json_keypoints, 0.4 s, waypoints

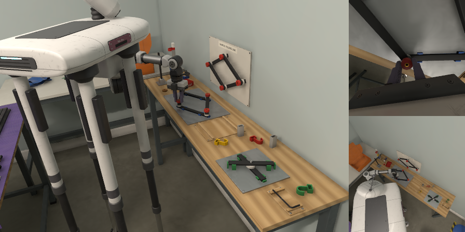R 530 -164 52, 0 -1 -100, -15 -99 1, 28. Base. Camera -803 -767 723, 80 38 -47, 39 -92 -9
{"arm": {"points": [530.0, -162.8, 172.0, 533.5, -140.1, 51.8, 526.4, -187.5, 52.2]}, "base": [0.0, 0.0, 0.000]}

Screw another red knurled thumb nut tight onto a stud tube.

{"arm": {"points": [529.9, -162.5, 172.0, 538.8, -159.1, 51.9, 521.1, -168.6, 52.0]}, "base": [-0.2, -0.1, 0.000]}
